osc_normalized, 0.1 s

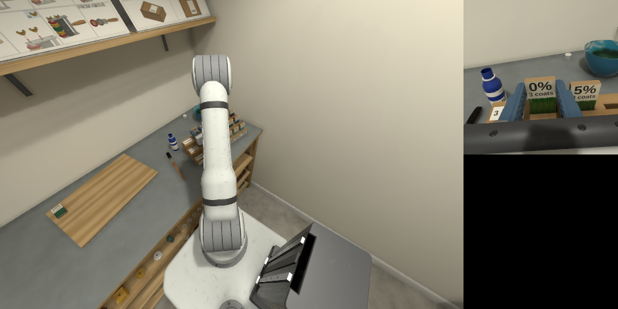R 524 -349 986, 95 -19 -25, -20 -98 1, 39. Base. Camera -33 87 1574, 37 -53 -76, -82 -57 0

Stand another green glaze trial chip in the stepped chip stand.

[0.001, 0.001, -0.014, 0.000, 0.000, 0.000, 0.46, 0.000, 0.000, 0.000]
